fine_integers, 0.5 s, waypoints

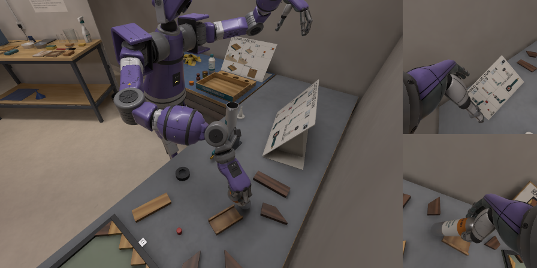R 645 -281 984, 1 0 -100, 96 -28 0, 37, tips 16 19 124, 24 70 125, 6 73 125, -10 43 56. L 465 320 1334, 0 0 -100, -100 0 0, 96, tips 15 12 123, 21 -106 124, 4 -106 125, -13 -107 122. Base. Camera 789 -593 1546, -52 53 -67, 74 68 -3
64507,-28140,98362,25150,18820,119,3688,1581,1940,12417,2390,6980,12491,635,7275,12509,-995,4261,5592,46470,32044,133354,-22193,22214,32,9600,1504,1204,12307,2108,-10568,12423,399,-10621,12530,-1253,-10690,12154,0,0,0

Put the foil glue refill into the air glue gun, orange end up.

63522,-24751,108283,23639,20386,-343,2188,1691,4228,11838,2289,6157,12287,613,6044,12134,-994,4313,5588,46417,32061,133371,-22194,22217,16,9600,1503,1204,12307,2109,-10567,12423,399,-10621,12530,-1253,-10690,12154,5,3,-1
